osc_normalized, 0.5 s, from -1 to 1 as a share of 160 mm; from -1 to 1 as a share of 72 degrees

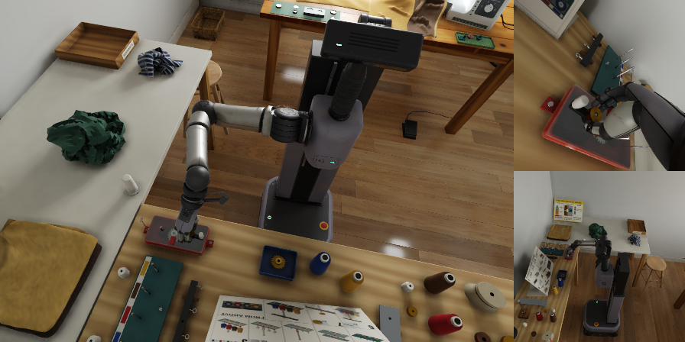R 433 -404 830, -1 1 -100, 96 -29 -1, 22, tips 11 22 104, 20 58 105, 5 57 105, -8 35 49. Base. Camera 760 -202 1728, -55 -3 -83, -14 99 6

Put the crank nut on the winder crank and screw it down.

[0.006, -0.002, 0.004, 0.004, -0.005, 0.176, 0.53, 0.004, -0.004, 0.002, 0.001, -0.035, 0.001, 0.006, 0.013, 0.002, 0.000, -0.009, 0.040, 0.000, 0.000, 0.000]
